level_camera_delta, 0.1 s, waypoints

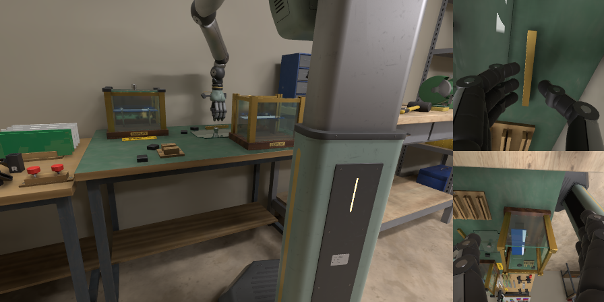R 433 -47 1076, -27 95 -14, 51 1 -86, 126, tips 0 -75 145, 23 74 147, 0 74 147, -23 74 147. L -49 185 1243, -1 100 0, -51 0 86, 24, tips 0 22 145, 23 -20 146, 0 -20 146, -23 -21 147. Base. Camera 1027, 1 29 96, 100 -3 0

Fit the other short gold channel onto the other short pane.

R500500500500500500500t500501500i500500500m500499500r500500500 L500500500500501500501t500500500i500499500m500500500r500500500 B499501500
